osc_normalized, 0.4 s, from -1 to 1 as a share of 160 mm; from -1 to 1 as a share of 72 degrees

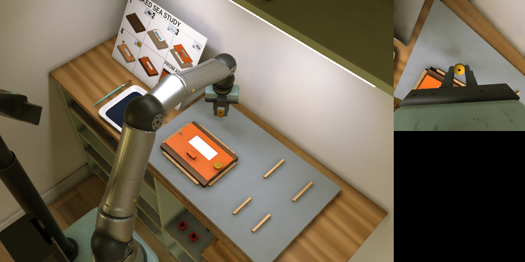R 607 132 84, 0 0 -100, 66 -75 0, 25. Base. Camera -104 -497 1203, 42 44 -79, 73 -69 0

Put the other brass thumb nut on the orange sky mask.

[-0.296, 0.090, 0.042, 0.000, 0.000, 0.646, 0.72, 0.000, 0.000, 0.000]
